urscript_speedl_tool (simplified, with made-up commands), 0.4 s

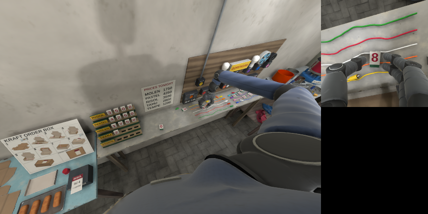R 457 840 744, 0 100 0, -100 0 -7, 42, tips 0 -33 177, 15 31 178, -15 32 178. Base. Head -21 49. Camera 884, 0 76 66, 100 0 0

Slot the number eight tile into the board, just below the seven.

speedl(in_tool([0.003, 0.000, 0.012, -0.01, 0.01, 0.00]), a=5)
rq_move(185)
set_thumb([0.000, 0.000, 0.000])
set_index([0.000, 0.000, 0.000])
set_middle([0.000, 0.000, 0.000])
set_base([0.000, 0.000, 0.000])
set_head([0.00, 0.00])
